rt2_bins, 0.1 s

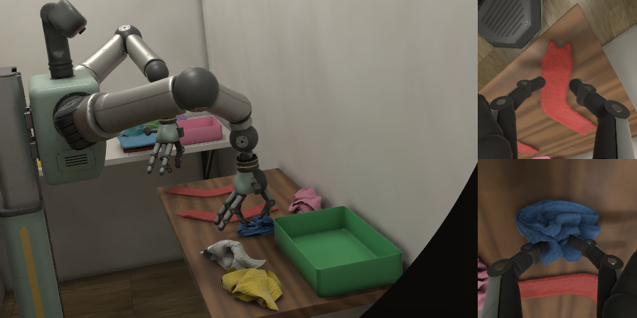R 487 -261 32, 4 0 -100, -100 1 -4, 26, tips 0 -22 145, 23 103 129, 0 21 146, -23 102 129. L 363 194 92, 0 -1 -100, 72 70 -1, 30, tips 0 25 145, 23 -103 129, 0 -23 147, -23 -100 131. Base. Camera -3 -1859 686, 27 92 -27, 95 -30 -9

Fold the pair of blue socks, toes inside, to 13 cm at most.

0 127 127 129 128 128 128 199 128 130 127 128 128 128 128 125 127 128 128 128 128 128 128 128 128 128 194 128 128 128 128 128 128 128 128 128 128 128 128 128 128 128
